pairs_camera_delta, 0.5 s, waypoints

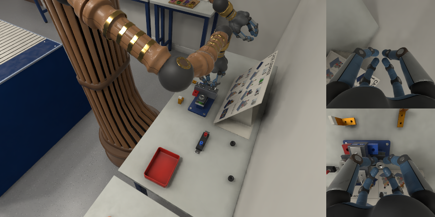R 266 -150 1058, 0 63 77, 96 -21 17, 29, tips 0 -25 178, 24 -1 178, 0 24 178, -23 0 177. L 532 -438 1135, 79 44 42, 32 -89 34, 19, tips 0 19 179, 20 0 179, 0 -19 179, -19 0 179. Base. Camera 845, 0 -63 -78

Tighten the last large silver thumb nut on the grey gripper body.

R: position x=+0 y=-9 z=-12 rotation rx=+0.4 ry=+0.0 rz=+0.1 grip=+1 thumb thumb_x=+0 thumb_y=+1 thumb_z=+0 index index_x=+1 index_y=+1 index_z=+1 middle middle_x=+0 middle_y=+0 middle_z=+0 ring ring_x=-3 ring_y=+0 ring_z=+1 | L: thumb thumb_x=+0 thumb_y=+1 thumb_z=+0 index index_x=+0 index_y=+1 index_z=+0 middle middle_x=+0 middle_y=+0 middle_z=+0 ring ring_x=+0 ring_y=+0 ring_z=+0 | base forward=+0 left=+0 turn_left=+0.0
